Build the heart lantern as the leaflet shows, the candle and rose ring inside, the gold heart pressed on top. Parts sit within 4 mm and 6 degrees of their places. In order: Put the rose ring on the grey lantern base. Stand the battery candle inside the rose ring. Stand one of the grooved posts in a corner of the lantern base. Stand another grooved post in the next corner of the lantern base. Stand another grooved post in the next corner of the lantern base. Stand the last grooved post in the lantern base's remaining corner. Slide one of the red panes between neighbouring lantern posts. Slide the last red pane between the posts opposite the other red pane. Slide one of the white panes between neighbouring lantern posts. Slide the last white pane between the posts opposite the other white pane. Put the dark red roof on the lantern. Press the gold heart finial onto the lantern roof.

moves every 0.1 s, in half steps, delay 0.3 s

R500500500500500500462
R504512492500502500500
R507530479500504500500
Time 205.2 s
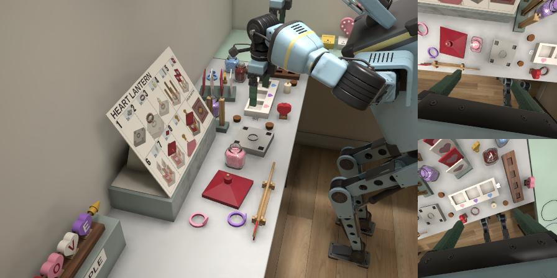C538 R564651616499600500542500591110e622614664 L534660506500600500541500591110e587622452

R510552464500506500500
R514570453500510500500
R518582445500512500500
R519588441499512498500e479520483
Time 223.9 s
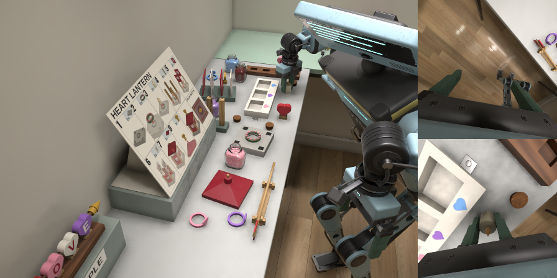C538 R579721616500600500582501558031e654659633 L570660372500600500477500597110e645621362

R500476500
R500450500
R499428498e496494501
R498414497e488498504
R491412492e477492510
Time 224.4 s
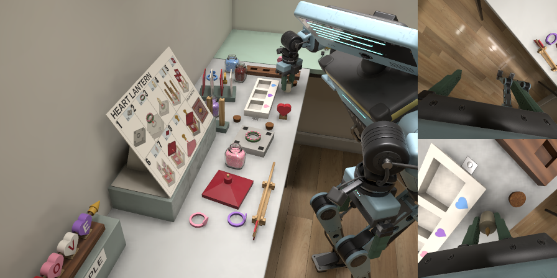C538 R579717616499600500582501558031e654659633 L570660372500600500477500597110e645621362

R484420487499502498500e468472515
R471440477e454456519
R456464464500504500500
R438484445500506500500
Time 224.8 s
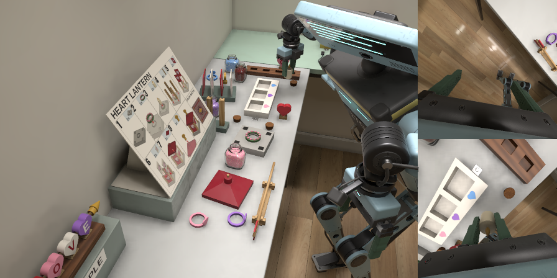C538 R578699615499600500582500558031e653657634 L570660372500600500477500597110e645621362

R427494431500508500500
R425498422500508500500
R430500418500508500500
R434502414500508500500
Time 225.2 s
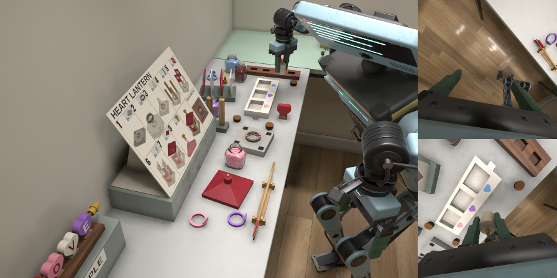C538 R567692605500600500584500555031e638650639 L570660372500600500477500597110e645621362

R439502411500508500500
R444500407500508500500
R450500405500508500500
R454502401500508500500e372522449 Le500500500
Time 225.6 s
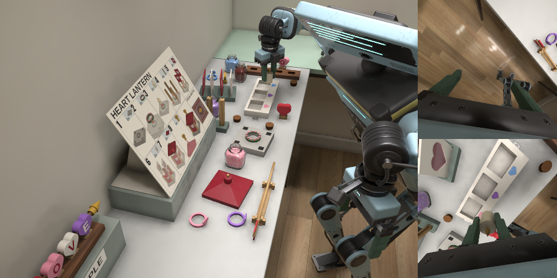C538 R552692587501600500587499549031e607652642 L570660372500600500477500597110e645621362

R459502400500508503500
R465498398500508503500
R473502396500508500500
R478502395500506500500e411500420
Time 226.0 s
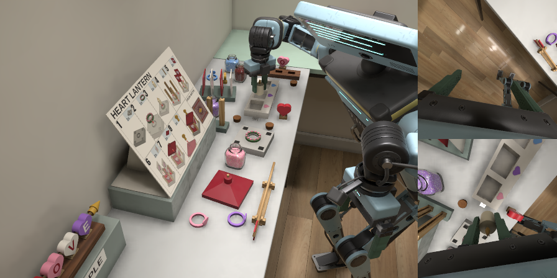C538 R541692565501600500590499544031e576658634 L570660372500600500477500597110e645621362

R482504397498506501500e425480419
R488510408498506501500e440482425
R492520422500506500500e454498439
R496532447
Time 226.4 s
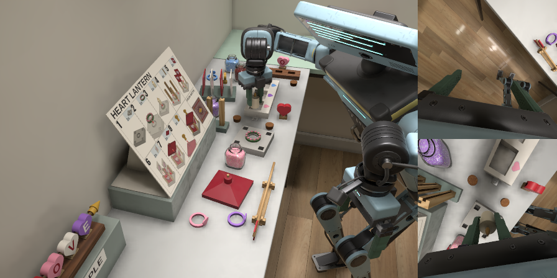C538 R535692540501600500592499538031e550658612 L570660372500600500477500597110e645621362

R499542470498502501500
R499546486
R499544493
R500532497
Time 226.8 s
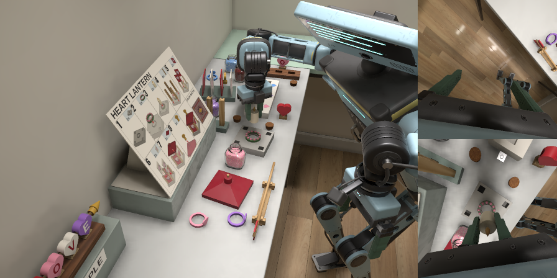C538 R534699527501600500594499535031e543660602 L570660372500600500477500597110e645621362

R502518499
R500508500
hold
R500500500
